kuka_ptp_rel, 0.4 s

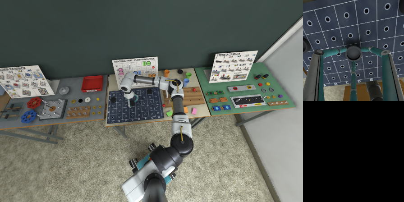R joints 83 43 -87 85 -96 86 22, 578 -185 45, 0 1 -100, -94 -34 0, 52, tips 0 -32 198, 28 17 199, -28 17 199. Torso joints 344. Base. Head -36 62. Camera 66 -46 1030, 38 -27 -89, -59 -81 0

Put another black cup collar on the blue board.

PTP_REL {A1 -0.63, A2 -0.05, A3 -0.17, A4 -0.16, A5 -0.40, A6 -0.65, A7 -0.05}
GRIP(37.6)
SET_index({index_x 1.4, index_y -0.5, index_z 0.0})
